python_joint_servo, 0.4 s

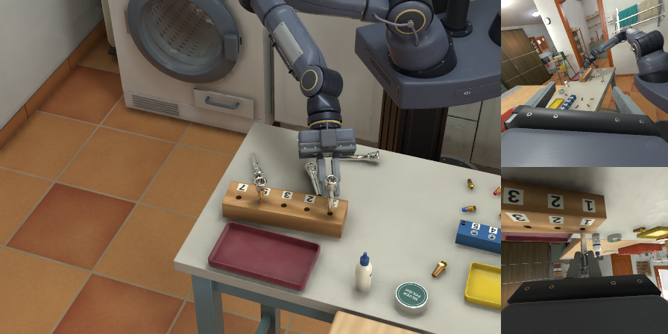R joints -69 -61 -90 113 60 -29 44, 440 -555 101, 80 -24 -55, 29 96 0, 13. L joints 19 35 14 88 53 89 35, 468 92 286, -18 -98 -7, -89 20 -40, 110. Torso joints 513. Camera 1511 -1075 1252, -70 23 -68, 34 94 -3
right.servo_j([-1.204, -1.071, -1.577, 1.972, 1.048, -0.507, 0.766])
right.gripper.move(0.013)
left.servo_j([0.339, 0.613, 0.248, 1.537, 0.926, 1.548, 0.615])
left.gripper.move(0.110)
torso.move(0.513)

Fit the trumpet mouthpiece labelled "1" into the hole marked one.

right.servo_j([-1.206, -1.102, -1.590, 1.974, 1.007, -0.510, 0.775])
right.gripper.move(0.000)
